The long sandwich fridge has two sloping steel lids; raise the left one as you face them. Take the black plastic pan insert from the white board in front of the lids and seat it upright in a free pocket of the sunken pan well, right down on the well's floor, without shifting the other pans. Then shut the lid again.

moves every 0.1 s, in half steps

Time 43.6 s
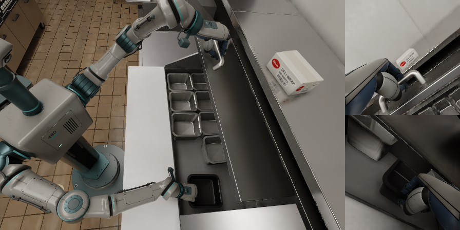C559 R546733275511599500599489497000t515544620i523556621m506556622r492528564l483531557e433667254 L548591366539592504408539491000t516456620i522442622m504448620r488444618l472438608e463615410

R496500498
R494498499500502500500
hold
hold
Rt505527484i498488496m499484491
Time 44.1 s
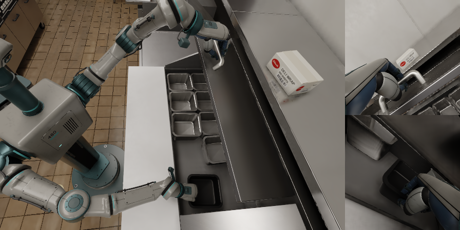C559 R546733275511599500599489497000t515544620i523556621m506556622r492528564l483531557e434667255 L548591366539592504408539491000t516455620i522442622m504448620r488444618l472438608e463615410

Rt502510496i499496499m500494498r500500499
Rt500499500i500501500m499501500r500500499
Rt499497500i500503501m499503500r499500500
Rt500496500i500505501m499505500r499500500
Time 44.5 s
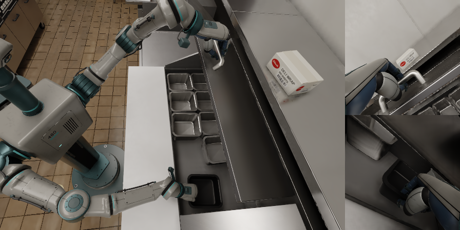C559 R546733275511599499599489496001t515542621i523558622m506558623r492528564l483531557e434667255 L548591366539592504408539491000t516455620i522442622m504448620r488444618l472438608e463615409

Rt500480500i500514501m499518500r500500503l500500506
Rt500478501i500518501m499519500r500502509l500500505
R496494498500500500500t500483501i500512500m500511500l500501509
Rr500501505l500500504
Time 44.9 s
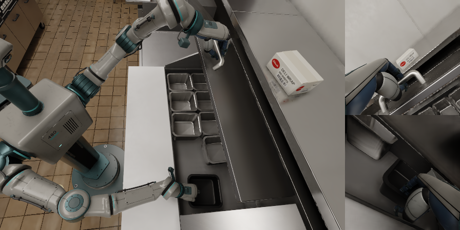C559 R546733275511599499599489496035t515524622i523573624m505575623r492529571l483531561e434668255 L548591366539592504408539491000t516455620i522442622m504448620r488444618l472438608e463615409

Rr499501505l499501507
Rl500501502
Rl500500504
Rr500501501l500501502
Rr500501501l500501502
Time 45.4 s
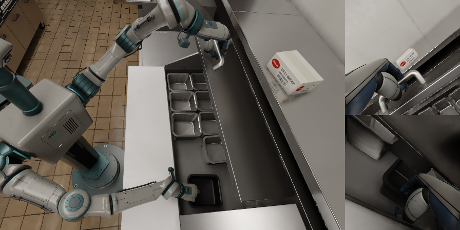C559 R546733275510599499599490496040t515520622i523575623m506575623r491531578l482532569e434668255 L548591366539592504408539491000t516455620i522442622m504448620r488444618l472438608e463615409

Rl500501502
R492496499
R490496499
R490494497
R490492497
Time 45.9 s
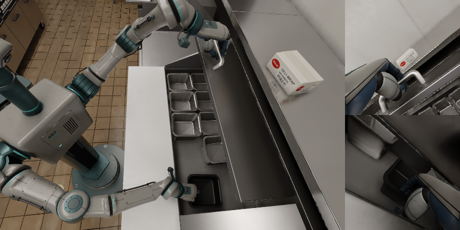C559 R545733274510599499599490496040t515520622i523575623m506575623r491532578l482532570e433667254 L548591366539592504408539491000t516455620i522442622m504448620r488444618l472438608e463615409

R492480499
R494462501e495490488
R494442499500498500500
R492426499500496498500
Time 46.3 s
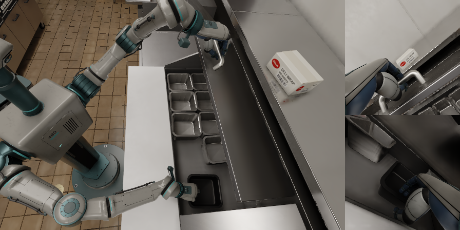C559 R545726274510599499599490497040t515520622i523575623m506575623r491532578l482532570e433664251 L548591366539592504408539491000t516455620i522442622m504448620r488444618l472438608e463615409

R490416501501494494500
R486410499501490492500e487466467
R484410500501488492500e483472468
R484410500501488490500
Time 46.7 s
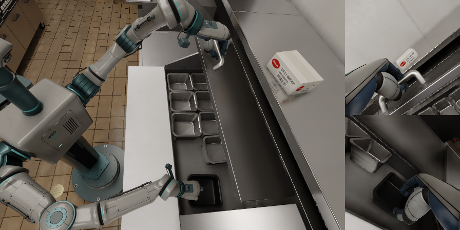C559 R544708275515599500599485504040t515520622i523575623m506575623r491532578l482532570e429656245 L548591366539592504408539491000t516455620i522442622m504448620r488444618l472438608e463615410

R486422501501488490500
R488442501501492494500
R490466501502496496500
hold
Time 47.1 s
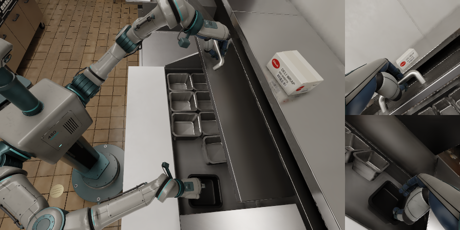C559 R542695276520598502597479509040t515520622i523575623m506575623r491532578l482532570e427651241 L548591366539592504408539491000t516455620i522442622m504447620r488444618l472438608e463615410

hold
R494496499
hold
hold
R494494499
hold
R494494499
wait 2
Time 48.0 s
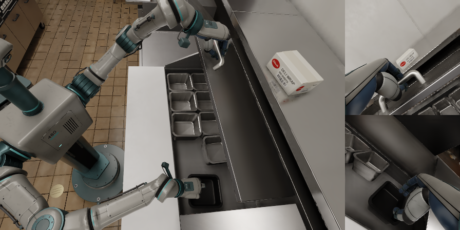C559 R542695276520598502597479510040t515520622i523575623m506575623r491532578l482532570e427651241 L548591366539592504408539491000t516455620i522442622m504447620r488444618l472438608e463615410

R477488496500500498500 L476498497500500502500
R459480494500500496500e472494465 L459516496501500506500e498518518
R437472491501500492500 L441540494499500510500t505469478m500507496r500504499l501504499e495528533
R419470490501500492500 L433558491497498514500
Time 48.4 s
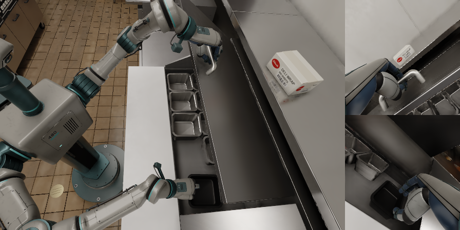C559 R536692275523597502597476509040t515520622i523575623m506575623r491532578l482532570e421650234 L543596365535594503407535491000t516453619i522440622m504446621r488443619l472437608e463619413

R404470488501500490500 L431572491498498516500
R400478486501498490500 L433578493500500518500i498522492l500502500
R400482484503498492500e418504442 L437584493500500516500
R398486483503500492500e418510450 L441590494499500512500t505471480i499523491r501505498
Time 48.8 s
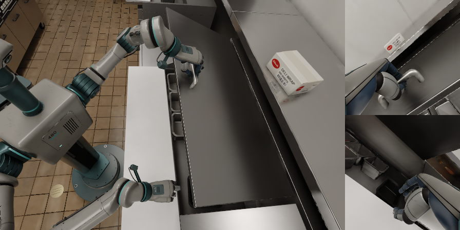C559 R514688272532595503594468509040t515520622i523575623m506575623r491532578l482532570e404648220 L530617364523597502403523490000t515452618i517440622m503448620r488444618l472437608e460626422

R398486483501500492500e417508458 L447592495499500510500i502524491l500504500
R398486485501500492500e412510463 L451596497499500508500
R404488486501500492500 L459600496501500506500t505473481r500503499l500505499
R414490485501500494500 L465602496t505472481i500525490m501507497l500507499
